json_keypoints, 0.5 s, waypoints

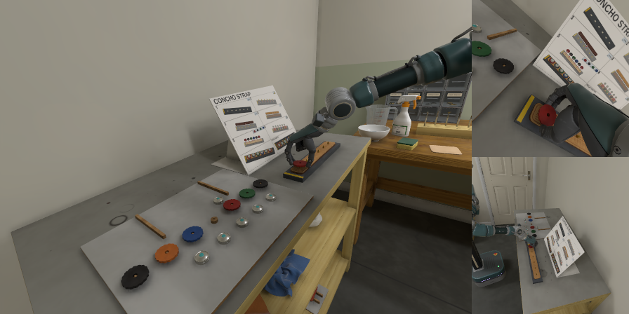R 436 -487 45, 1 1 -100, 98 -21 0, 40, tips 15 17 124, 24 72 126, 6 72 125, -10 43 55, -22 42 51. Base. Camera 283 194 352, 47 -80 -37, -88 -47 -9
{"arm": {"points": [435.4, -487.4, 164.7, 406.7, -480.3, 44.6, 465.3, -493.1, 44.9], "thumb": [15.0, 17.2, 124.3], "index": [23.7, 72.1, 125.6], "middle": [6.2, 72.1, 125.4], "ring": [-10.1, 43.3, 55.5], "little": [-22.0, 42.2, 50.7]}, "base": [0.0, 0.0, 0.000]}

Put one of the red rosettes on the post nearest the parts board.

{"arm": {"points": [433.8, -486.6, 158.3, 413.6, -482.0, 37.9, 457.8, -491.7, 38.7], "thumb": [17.0, 30.2, 122.3], "index": [22.8, 65.5, 124.4], "middle": [6.2, 66.6, 124.3], "ring": [-10.2, 43.6, 55.3], "little": [-21.6, 42.2, 50.7]}, "base": [0.2, 0.6, 0.000]}
